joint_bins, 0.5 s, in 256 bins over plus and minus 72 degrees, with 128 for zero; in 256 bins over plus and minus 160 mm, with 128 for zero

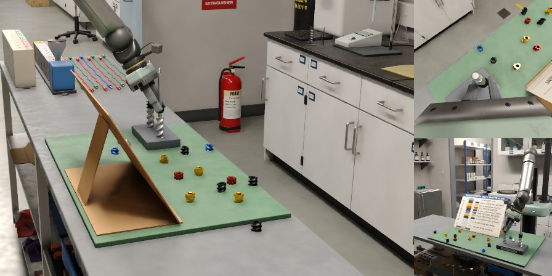R joints -24 45 -9 98 -49 26 -83, 650 93 131, 43 -32 -85, -59 -81 0, 22. Torso joints 588. Base. Camera 97 -1693 661, 35 88 -32, 93 -36 1

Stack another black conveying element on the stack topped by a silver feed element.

127 130 126 128 127 125 131 81 128 128 128 128
